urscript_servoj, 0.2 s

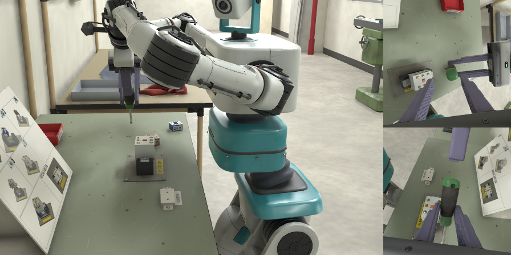R joints 125 67 -114 122 -44 56 -47, 371 -113 199, 1 71 -71, 100 -2 0, 31. L joints 114 39 -86 111 126 -62 -107, 372 -27 273, -2 -65 -76, 0 -76 65, 58. Torso joints 319. Base. Camera 332 1204 538, -11 -94 -31, -99 11 1
servoj([2.1786, 1.1708, -1.9896, 2.1269, -0.7642, 0.9761, -0.8145]) # right
rq_move(193) # right
servoj([1.9845, 0.6736, -1.4987, 1.9330, 2.2033, -1.0790, -1.8738]) # left
rq_move(140) # left
set_torso([0.319])
set_base([0.000, 0.000, 0.0000])

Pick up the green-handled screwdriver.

servoj([2.1770, 1.1700, -1.9884, 2.1223, -0.7582, 0.9825, -0.8190]) # right
rq_move(255) # right
servoj([1.9819, 0.6391, -1.4996, 1.9242, 2.1892, -1.0473, -1.8547]) # left
set_base([0.000, 0.000, -0.0003])
